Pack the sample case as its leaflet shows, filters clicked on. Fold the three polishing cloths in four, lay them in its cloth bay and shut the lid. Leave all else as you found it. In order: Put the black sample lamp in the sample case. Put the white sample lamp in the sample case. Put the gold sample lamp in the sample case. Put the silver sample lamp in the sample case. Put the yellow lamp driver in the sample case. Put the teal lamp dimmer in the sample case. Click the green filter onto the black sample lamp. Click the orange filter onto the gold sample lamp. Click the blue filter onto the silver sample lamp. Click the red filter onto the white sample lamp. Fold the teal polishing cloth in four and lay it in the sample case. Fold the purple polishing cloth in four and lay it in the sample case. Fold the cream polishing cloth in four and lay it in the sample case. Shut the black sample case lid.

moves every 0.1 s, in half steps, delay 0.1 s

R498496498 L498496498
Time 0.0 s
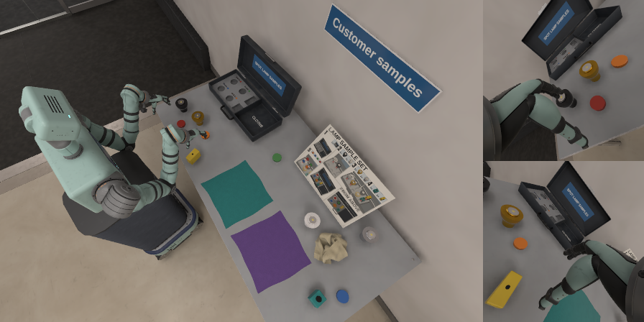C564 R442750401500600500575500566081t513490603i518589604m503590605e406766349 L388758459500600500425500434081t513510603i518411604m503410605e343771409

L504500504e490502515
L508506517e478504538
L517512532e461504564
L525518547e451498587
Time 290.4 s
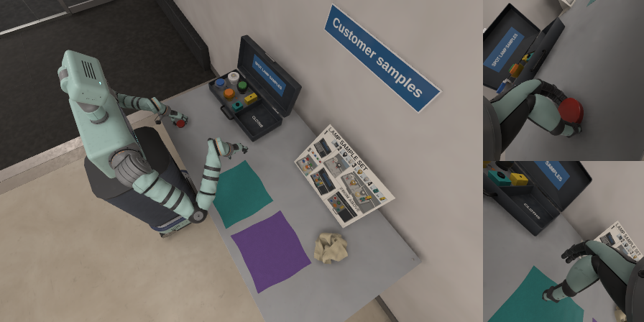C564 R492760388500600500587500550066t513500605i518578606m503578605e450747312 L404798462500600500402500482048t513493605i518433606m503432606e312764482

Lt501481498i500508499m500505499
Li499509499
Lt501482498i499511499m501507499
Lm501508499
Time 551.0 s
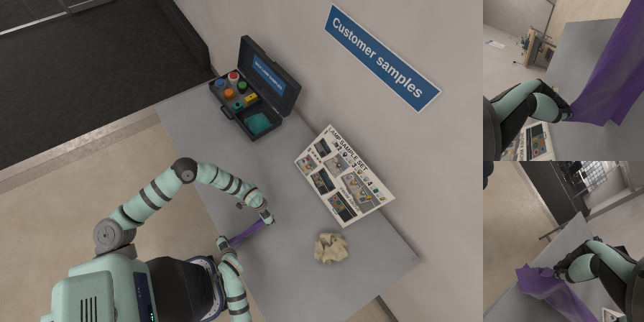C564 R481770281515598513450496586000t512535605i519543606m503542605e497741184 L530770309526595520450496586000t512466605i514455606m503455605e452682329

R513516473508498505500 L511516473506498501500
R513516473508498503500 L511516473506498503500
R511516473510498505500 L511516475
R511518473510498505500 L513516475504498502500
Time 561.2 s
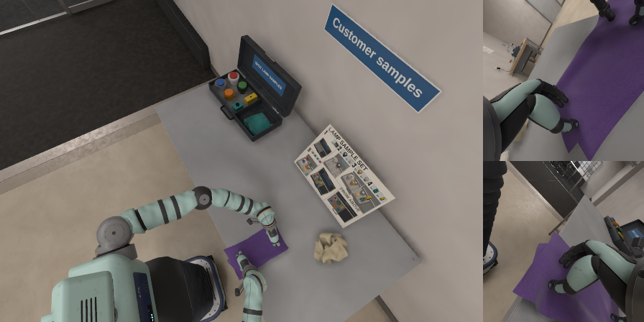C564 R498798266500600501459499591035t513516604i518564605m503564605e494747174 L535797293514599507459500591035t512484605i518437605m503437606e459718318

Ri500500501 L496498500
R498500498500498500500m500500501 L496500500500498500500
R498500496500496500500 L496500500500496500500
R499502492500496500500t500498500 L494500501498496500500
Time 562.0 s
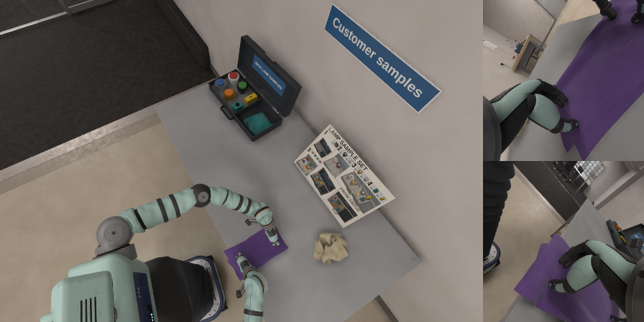C564 R498797264500600501454499589036t512516604i518564606m503564606e494746173 L533798293514599506454501589035t512484605i518436605m503437606e457716321

R499500488498492500500t500497500i500499499 L490500499500492500500
R499502490498494500500 L490500501500492500500
R499500490500494500500 L490500501500494500500
R499500490500492500500i500500501 L490500501500494500500t502501500
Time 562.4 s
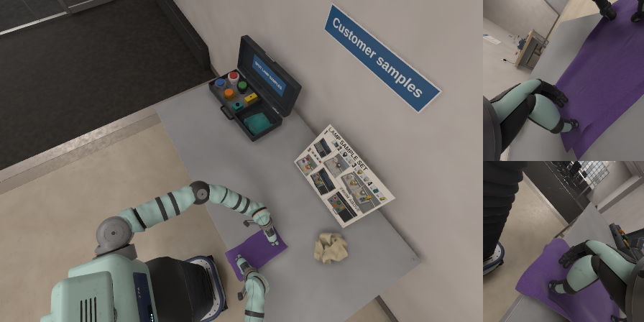C564 R498798262500600501449499586035t512515604i518563605m504563605e495746173 L532798293514599506449501586035t512484604i518436605m503437606e457714324

R499502490500492500500t501497501m499501501 L490500501500494500500i500501501
R499502490500492500500 L490500501498494500500
R499502490500492500500 L490500501498492500500
R499502490500492500500 L490502501500492500500t501502500
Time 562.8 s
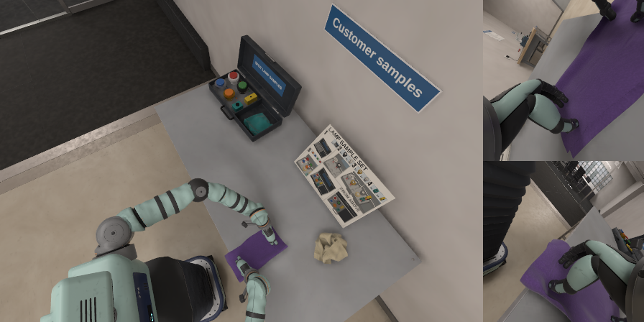C564 R498797260500600501444499583035t512516605i517563606m503564605e495745172 L531798294514599506445503583035t513484604i517436606m503437606e456713326

R501502490500494500500i500501500 L492502501500494500500
R501502490500494500500t502496500 L492500501500494500500i501502499
R499502492m501500500
R499500494i501500500 L494500499500498500500
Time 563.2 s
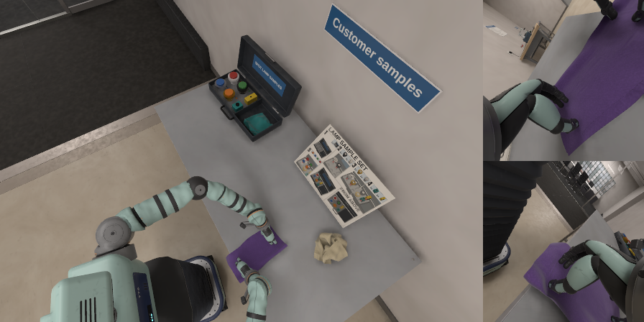C564 R498797259500600501441499581035t513516605i517563606m503563605e495745172 L530798294514599506441503581035t513484604i518437605m503437606e455711327

R499500494500498500500 L494500499500498500500
R498502496i501501499
Lt502503501i499499500
Rt500498500
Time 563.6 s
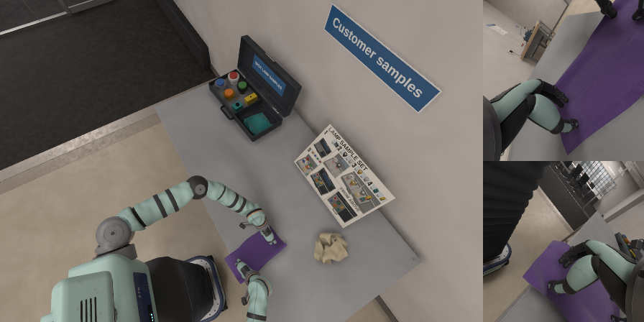C564 R498798259500600501440499580037t513514605i518564605m504563605e495745171 L529798294514599507441503580035t512484604i518438605m503437606e455711327

Ri499500500
L498502500
hold
Rt500504499i500498500m500498499
R500498498t500511499i500494500m500496499 L496498500
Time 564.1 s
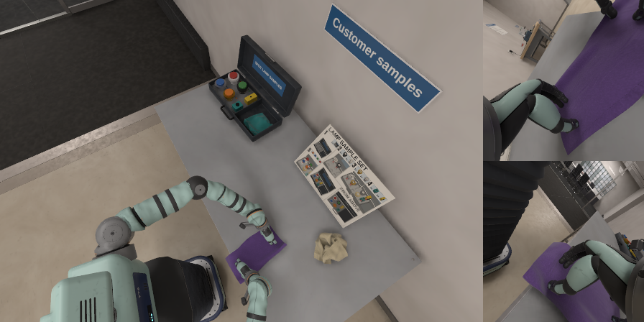C564 R498798258500600501440499580036t513515604i517563605m504563605e495745171 L529798294514599507440503580035t513484605i517437605m503437606e455711327

R500490498t501517497i500491499m500494499 L496492500t502503500
R498480500t501513498i500493499 L498482500
R498470500t500506499m500496500 L498470500t500501500
R498468498500504502500t499500500i500499500m500499500 L498470498t499498500
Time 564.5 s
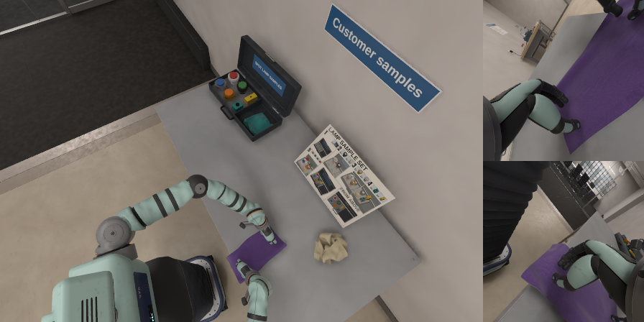C564 R498794258500600501440499580015t514529602i518555604m504557604e496744171 L529795294514599507440503580038t514487605i517437605m503437606e455708328

R498472496502510502500t499493502i500504501m500503501 L500482496
R501476492504516504500t499488502i500508501m500506501 L507492493t499498500
R503480488506522505500t500486502i500509501m500508501 L515496490502500502500
R506482485506524505500t500491501i500505501m500504501 L524496486
